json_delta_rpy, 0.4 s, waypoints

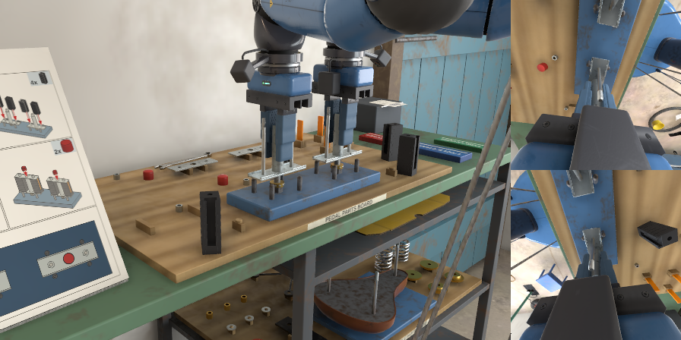R 415 -75 99, 0 0 -100, 100 1 0, 19. L 415 77 100, 0 0 -100, -100 1 0, 19. Base. Camera -136 627 311, 70 -64 -30, -67 -74 1

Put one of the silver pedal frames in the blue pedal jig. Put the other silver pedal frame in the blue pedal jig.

{"right": {"position": {"x": -0.8, "y": 0.1, "z": -14.9}, "rotation": {"roll": 0.0, "pitch": 0.1, "yaw": 0.0}, "grip": 0.32}, "left": {"position": {"x": -0.8, "y": -0.3, "z": -14.9}, "rotation": {"roll": -0.1, "pitch": 0.0, "yaw": 0.0}, "grip": 0.32}, "base": {"forward": 0.1, "left": 0.1, "turn_left": 0.0}}
